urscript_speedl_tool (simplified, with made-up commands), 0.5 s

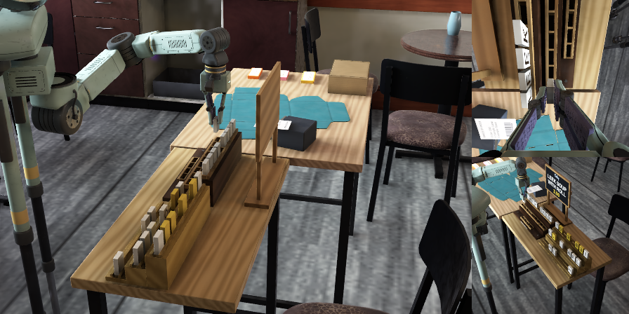R -62 712 1777, 0 100 -1, -97 0 23, 11. Base. Camera 852, 0 43 90, 100 0 0

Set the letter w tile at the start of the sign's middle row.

speedl(in_tool([-0.032, 0.003, 0.054, 0.00, 0.00, 0.00]), a=5)
rq_move(236)
set_base([0.000, 0.000, 0.000])
